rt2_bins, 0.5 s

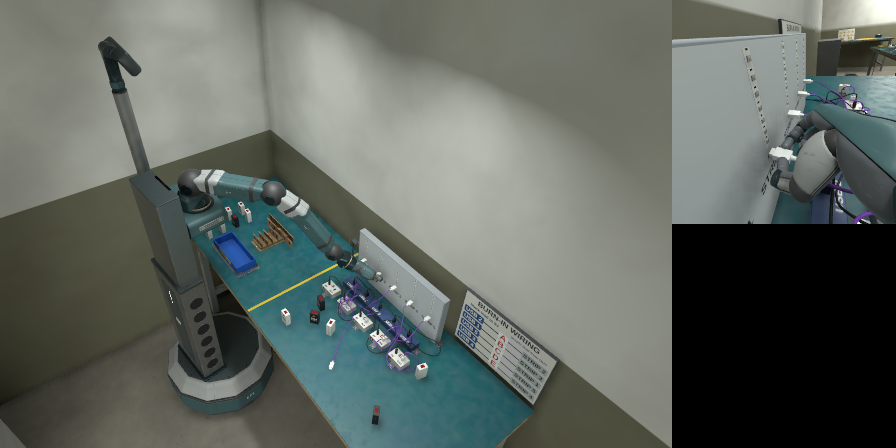R 537 -612 114, 71 -10 -70, -14 -99 0, 4, tips 15 33 107, 18 59 109, 6 45 62. Base. Camera -568 -1541 1617, 52 56 -65, 74 -67 1

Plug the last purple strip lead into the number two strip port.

0 133 127 125 128 130 129 255 128 128 128 128 128 128 128 128 128 128 128 128
